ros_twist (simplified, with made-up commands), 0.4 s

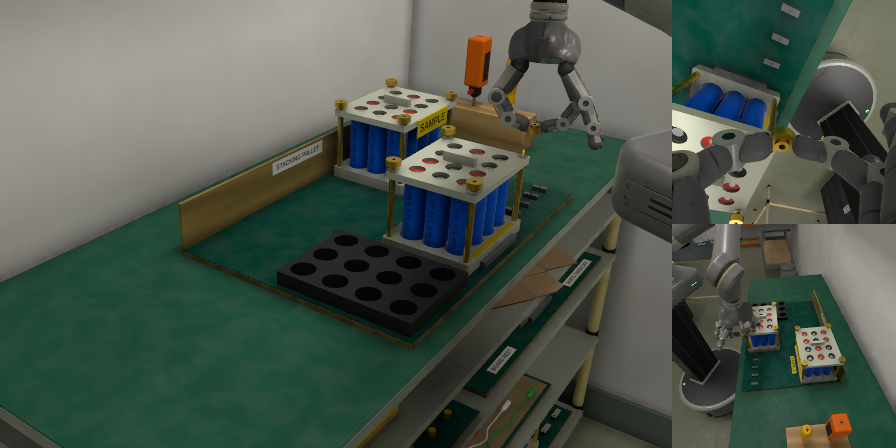R 497 -55 183, -14 11 -98, -72 -69 3, 17, tips 0 -22 158, 30 99 175, 0 18 160, -30 95 176. Base. Camera -393 843 623, 77 -45 -45, -50 -87 2

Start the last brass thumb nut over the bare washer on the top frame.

twist: {linear: {x: 0.036, y: 0.075, z: 0.054}, angular: {x: -0.12, y: -0.28, z: 1.53}}
gripper: {position: 0.002}
thumb: {thumb_x: 0.000, thumb_y: 0.000, thumb_z: 0.000}
index: {index_x: 0.000, index_y: 0.000, index_z: 0.000}
middle: {middle_x: 0.000, middle_y: 0.000, middle_z: 0.000}
ring: {ring_x: 0.000, ring_y: 0.000, ring_z: 0.000}
cmd_vel: {linear: {x: 0.000, y: 0.000}, angular: {z: 0.000}}
